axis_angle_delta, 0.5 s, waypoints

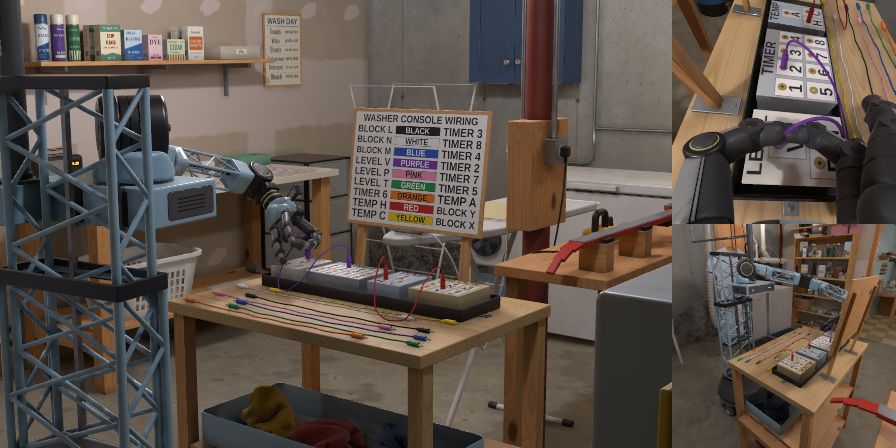R 808 74 97, -16 -78 -60, -99 13 9, 0, tips 0 -9 154, 30 97 176, 0 6 156, -30 98 176. Base. Camera -1437 -1425 607, 83 53 -16, 53 -85 -1

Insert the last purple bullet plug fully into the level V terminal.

position: 0.0 -0.3 -1.5; rotation: -0.81 0.59 -0.01 1.0; gripper: 0.0; thumb: 0.0 1.8 -1.1; index: 0.0 0.0 0.0; middle: 0.0 -2.9 -2.1; ring: 0.0 0.0 0.0
base: 0.0 0.0 -0.1
